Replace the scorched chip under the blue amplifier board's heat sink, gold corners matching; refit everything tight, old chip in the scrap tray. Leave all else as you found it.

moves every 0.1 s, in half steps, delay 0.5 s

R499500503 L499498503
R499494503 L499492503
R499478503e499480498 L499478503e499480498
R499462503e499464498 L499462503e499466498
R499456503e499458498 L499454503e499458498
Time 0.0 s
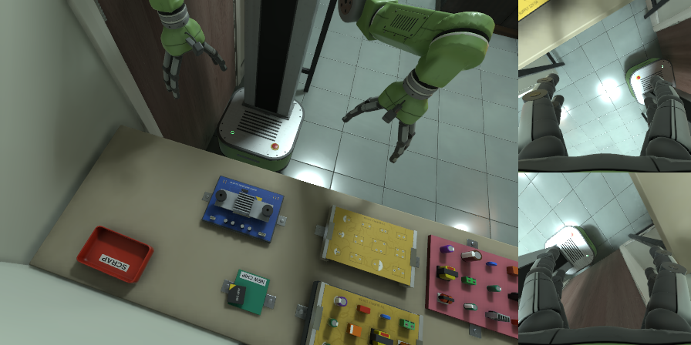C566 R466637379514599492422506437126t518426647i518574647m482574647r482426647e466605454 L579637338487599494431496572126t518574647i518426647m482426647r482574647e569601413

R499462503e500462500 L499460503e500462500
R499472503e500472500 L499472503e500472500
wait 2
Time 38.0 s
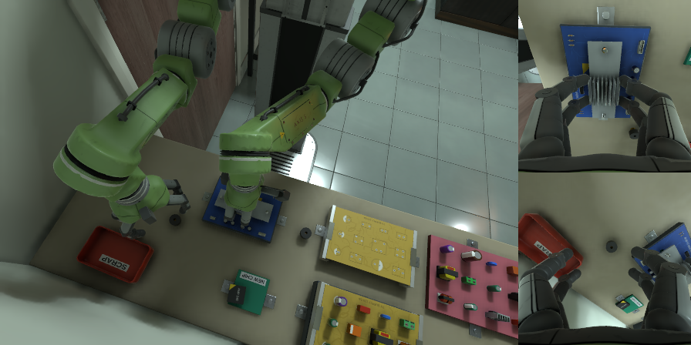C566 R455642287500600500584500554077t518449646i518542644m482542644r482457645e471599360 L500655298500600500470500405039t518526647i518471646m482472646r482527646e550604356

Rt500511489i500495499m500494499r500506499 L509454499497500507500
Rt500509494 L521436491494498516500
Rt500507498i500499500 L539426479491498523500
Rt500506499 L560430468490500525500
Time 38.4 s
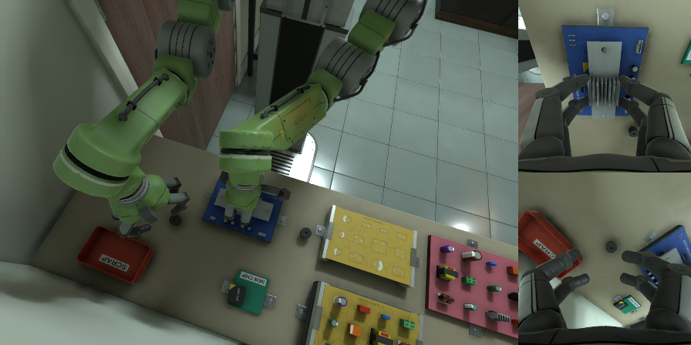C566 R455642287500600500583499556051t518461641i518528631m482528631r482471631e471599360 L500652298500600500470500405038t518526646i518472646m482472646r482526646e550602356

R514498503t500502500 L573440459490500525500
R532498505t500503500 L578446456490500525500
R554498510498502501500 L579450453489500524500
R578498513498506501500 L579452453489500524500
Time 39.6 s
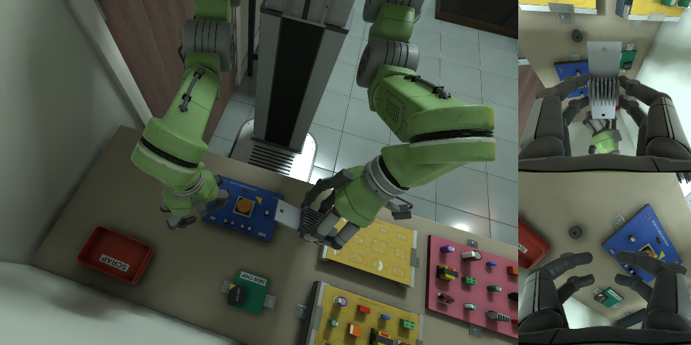C566 R482642291500600500586500551029t518477631i518522630m482522630r482477630e483601365 L535618276454587481478468408038t518526646i518472646m482472646r482526646e573600355

R516528506499502498500 L497498502
R504512502
hold
hold
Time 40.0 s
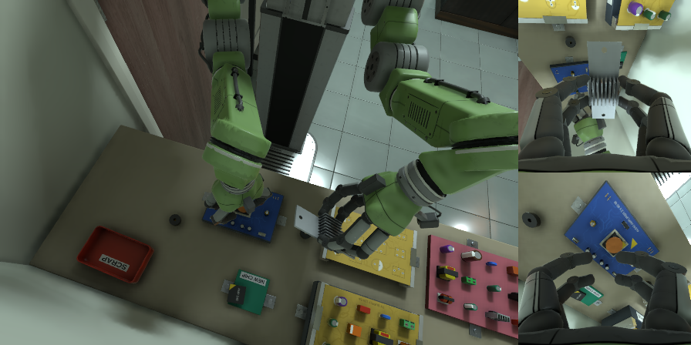C566 R501647294500600500588500548029t518477631i518522630m482522630r482477630e490602368 L539616274451585480480466408038t518526646i518472646m482472646r482526646e575600354

hold
hold
hold
hold
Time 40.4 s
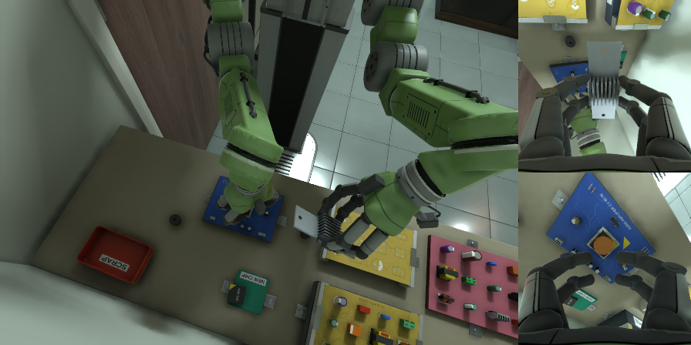C566 R502650294500600500588500547029t518477631i518522630m482522630r482477630e491604369 L538616274451585480480466408038t518526646i518472646m482472646r482526646e575600354

hold
hold
R498498504 L498498504
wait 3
R490514514
R485528524
R487538523e494530516 Le501498497
R493538514500500500500
R497534507
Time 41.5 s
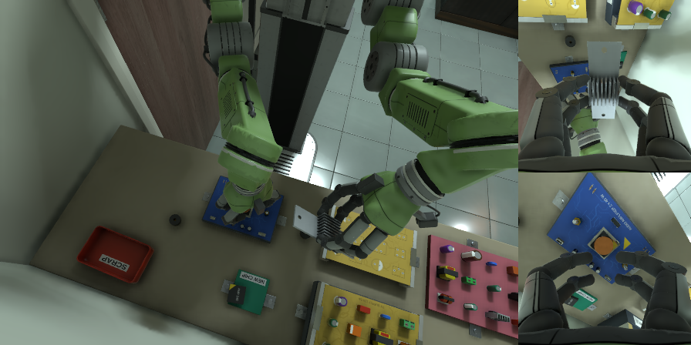C566 R502650294500600500588500547029t518477631i518522630m482522630r482477630e491604369 L538616274451585480480466408038t518526646i518472646m482472646r482526646e575600354

R498522501
R499512503
hold
hold
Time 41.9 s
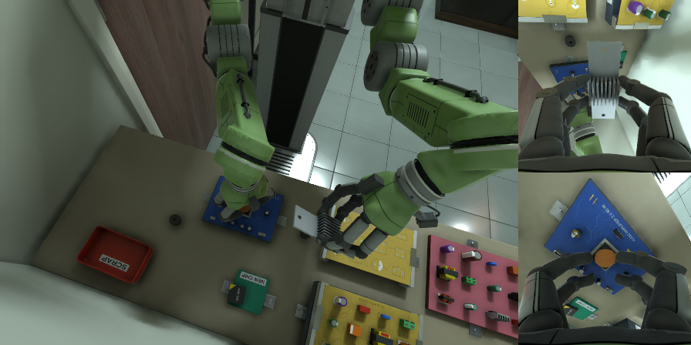C566 R499657298500600500588500547029t518477631i518522630m482522630r482477630e489610373 L538616274451585480480466408038t518526646i518472646m482472646r482526646e575600354

hold
Rt500502500i500497500m500497500r500503500
Rt500504500i500495500m500495500r500505500
Rt500504500 L499498503
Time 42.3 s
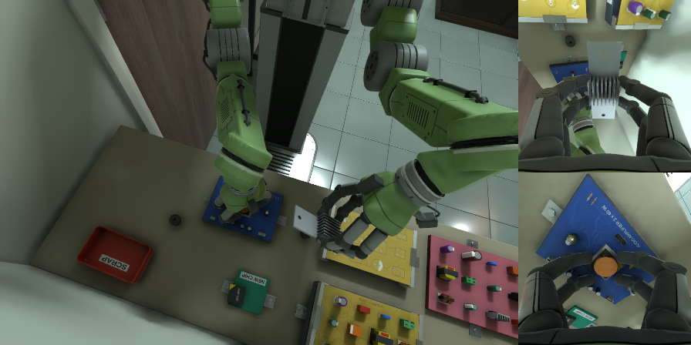C566 R499660298500600500588500547029t518477631i518522630m482522630r482477630e489611374 L538616274451585480480466408038t518526646i518472646m482472646r482526646e575600354

Rt500504500i500495500m500495500r500505500
Rt500503500i500495500m500495500r500505500
Rt500503500i500495500m500495500r500505500
Rt500503500i500495500m500495500r500505500
Rt500499500i500499500m500499500r500501500
Rt500501498i500496498m500497498r500504498
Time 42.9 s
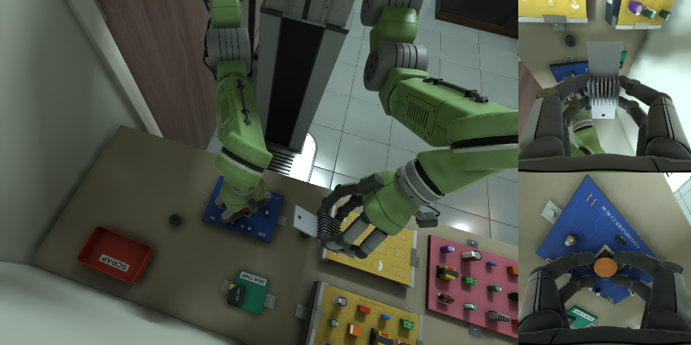C566 R499660298500600500588500547021t518481631i518518630m482518630r482482630e489611374 L538616274451585480480466408038t518526646i518472646m482472646r482526646e575600354

Rt500503497i500493496m500494496r500507496
Rt500503498i500495497m500495497r500506497
R499492503
R499484503
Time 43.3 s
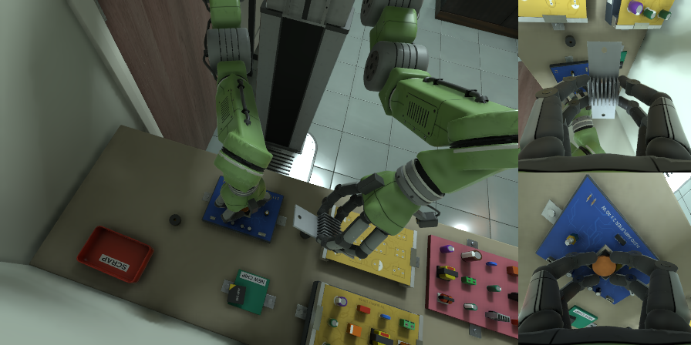C566 R499660298500600500588500547015t518483631i518514631m482514631r482485631e489611374 L538616274451585480480466408038t518526646i518472646m482472646r482526646e575600354

R501476502500498500500i500494497
R500468500500494500500r500507496
R498454497500486500500m500494497
R495442492500482500500
R490454485500484500500
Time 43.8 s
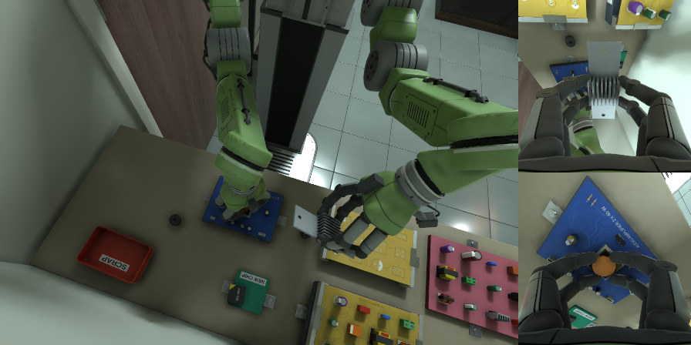C566 R499659298500600500588500547015t518483630i518515631m482514631r482485631e489611374 L538616274451585480480466408038t518526646i518472646m482472646r482526646e575600354

R488474482500488500500
R490490488
R495496496
R498498501500500500500
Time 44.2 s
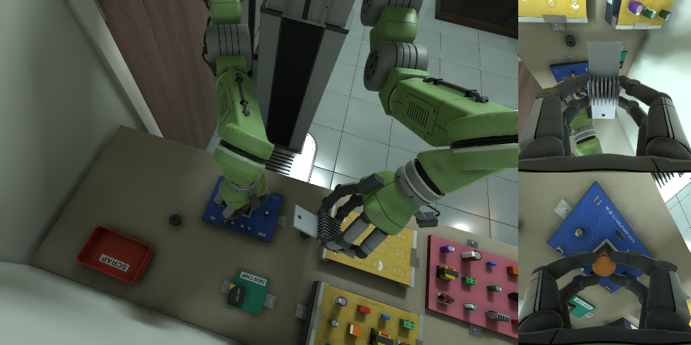C566 R499650297500600500584500555015t518483630i518514631m482514631r482485631e489606371 L538616274451585480480466408038t518526646i518472646m482472646r482526646e575600354

hold
B501501500
B508504500
B519511500
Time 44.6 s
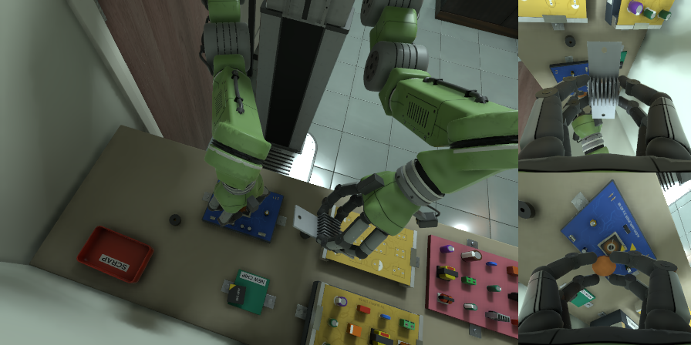C566 R497647294500600500581500559015t518483630i518514631m482514631r482485631e489604368 L538616274451585480480466408038t518526646i518472646m482472646r482526646e575600354

B531518500
B538522500
B538521501
B531517501
